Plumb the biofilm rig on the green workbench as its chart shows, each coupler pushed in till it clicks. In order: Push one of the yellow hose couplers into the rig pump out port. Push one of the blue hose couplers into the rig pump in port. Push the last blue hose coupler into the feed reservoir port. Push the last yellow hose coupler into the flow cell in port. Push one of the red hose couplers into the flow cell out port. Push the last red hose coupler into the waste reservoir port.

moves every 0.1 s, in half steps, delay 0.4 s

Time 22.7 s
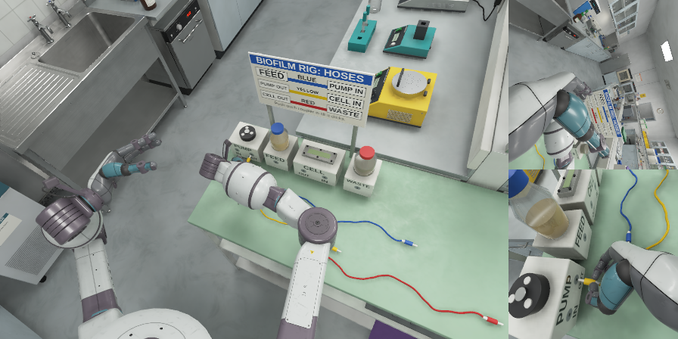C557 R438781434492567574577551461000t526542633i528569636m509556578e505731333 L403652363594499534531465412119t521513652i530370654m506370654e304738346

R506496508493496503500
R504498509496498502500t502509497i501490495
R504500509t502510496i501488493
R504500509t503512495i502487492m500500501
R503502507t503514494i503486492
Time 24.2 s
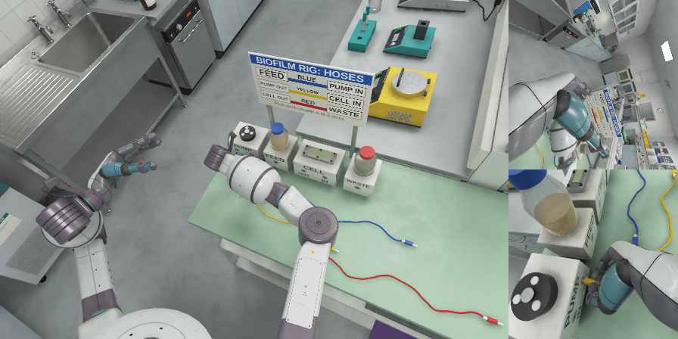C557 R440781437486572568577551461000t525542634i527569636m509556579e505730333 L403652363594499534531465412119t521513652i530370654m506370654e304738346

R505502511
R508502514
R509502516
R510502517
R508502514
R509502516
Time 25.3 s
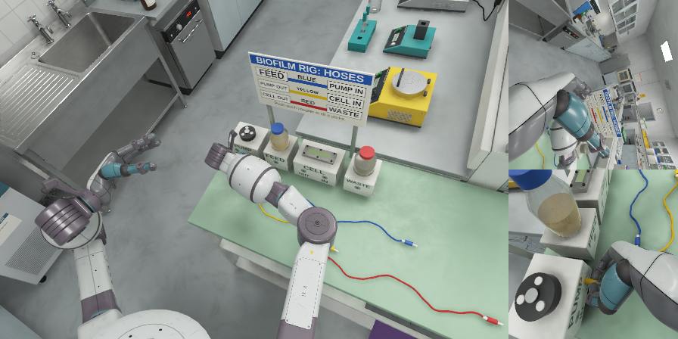C557 R441781439486572568577551462000t524543633i527570636m509556579e504730333 L403651363594499534531465412119t521513652i530370654m506370654e304738346

R504504509
R503504507
hold
hold
R502504504t503512494i503487492
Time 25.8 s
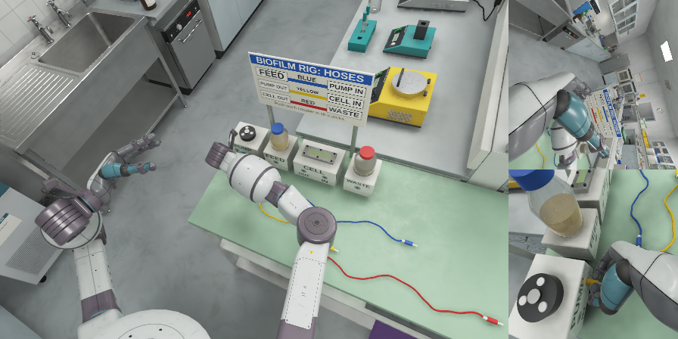C557 R441780439486572568577551461000t522543633i527570636m509556579e504730333 L403651363594499534531465412119t521513652i530370654m506370654e304738346

R500504500t501504498i501495498
Rt500499500i500501500
R500500500
R503490492t500499500
R506476480500498500500t500499500i500501500
R509460461501490497500t500497500i500503500
R509450446504482494500t501494500i499509499m500499505
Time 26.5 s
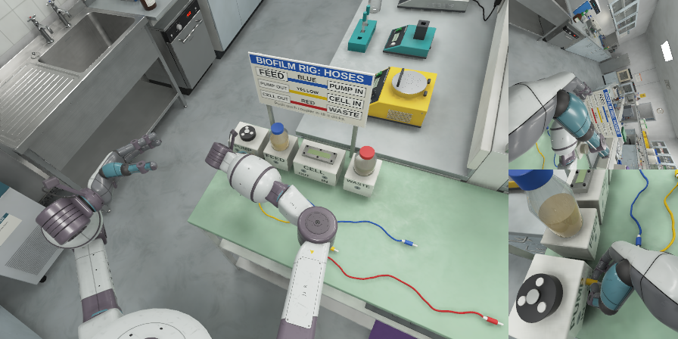C557 R441781439486572568577551461001t522542633i527570636m509556579e504730333 L403652363594499534531465412119t521513652i530370654m506370654e304738347

R515454439505474491500t501492501i498510499m500500507
R517468440504468489500t502495500i499507499m500500507
R517482453506466489500t501498500m500500507
R513494470508464488500t501501500m500499506
R514502476505464487500m500499506
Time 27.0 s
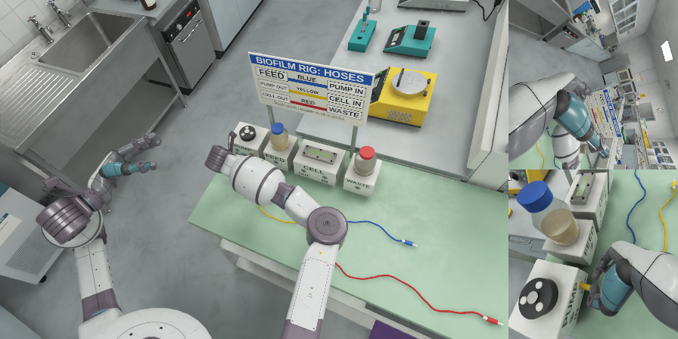C557 R443772430482571568581550470008t522538633i527576636m509555581e517725329 L403652363594499534531465412119t521513652i530370654m506370654e304738346

R515504476505464487500
R515502474508464488500
R516504471508464488500
R516504471508464488500
R516506473508464488500
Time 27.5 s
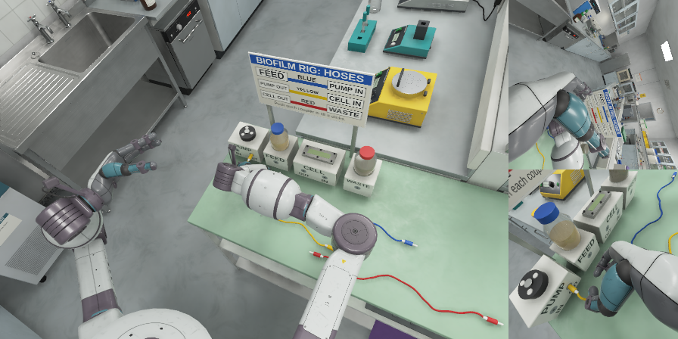C557 R447769419469570564592540501012t524535633i526581635m509554592e533722321 L403652364594499534531465412119t521513652i530370654m506370654e304738346

R517508475508464488500
R517506475506464489500
R518508477506464489500
R517508479509464490500
R517510479509464490500
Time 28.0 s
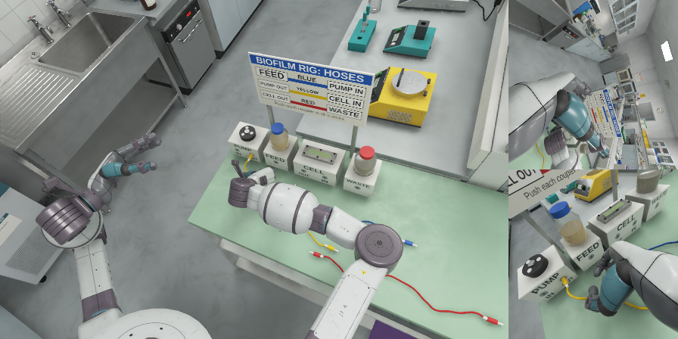C557 R450770411457570557590528534012t524535633i526581635m509554593e547721310 L403652363594499534531465412119t521513652i530370654m506370654e304738346

R522512480508464488500e543494453
R533520470508464488500
R547530462506464489500
R557540460507466490500
R561544464507470490500
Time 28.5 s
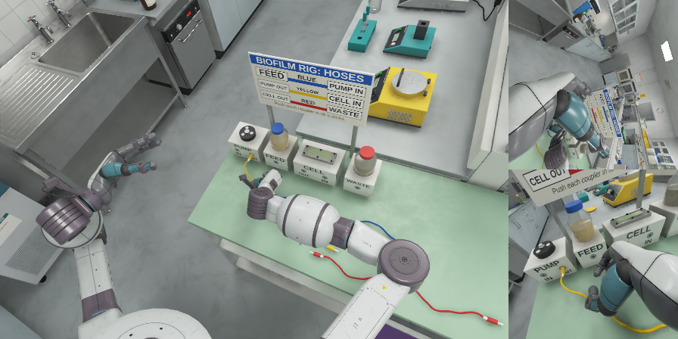C557 R455772405447572546576514564012t524535633i526581635m509554593e559720298 L403652363594499534531465412119t521513652i530370654m506370654e304738346

R551542473506474493500e538506437
R540532482503480497500
R522516490501490497500
R507508497
hold
